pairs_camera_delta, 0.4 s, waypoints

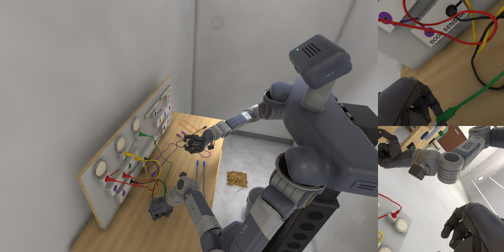R -27 72 884, -97 -12 -20, 9 59 -80, 11, tips 17 29 106, 18 66 108, 6 44 74, -10 40 66, -21 39 60. L -125 392 881, -4 88 48, 100 8 -6, 0, tips 18 -35 106, 19 -56 108, 6 -44 67, -10 -40 60, -21 -39 54. Base. Camera 878, 2 -80 -59

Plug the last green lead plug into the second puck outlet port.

R: position x=+6 y=+52 z=-28 rotation rx=+0.2 ry=-5.9 rz=-4.5 grip=+1 thumb thumb_x=+0 thumb_y=+0 thumb_z=+0 index index_x=-1 index_y=+0 index_z=-1 middle middle_x=+0 middle_y=+0 middle_z=+0 ring ring_x=+0 ring_y=+0 ring_z=-1 little little_x=+0 little_y=+0 little_z=-1 | L: position x=+34 y=-52 z=-35 rotation rx=+1.2 ry=+17.5 rz=+11.9 grip=+1 thumb thumb_x=+0 thumb_y=-6 thumb_z=-2 index index_x=+1 index_y=+6 index_z=-4 middle middle_x=+0 middle_y=+0 middle_z=-4 ring ring_x=+0 ring_y=-1 ring_z=-3 little little_x=+0 little_y=+0 little_z=-1 | base forward=+0 left=+0 turn_left=+0.0
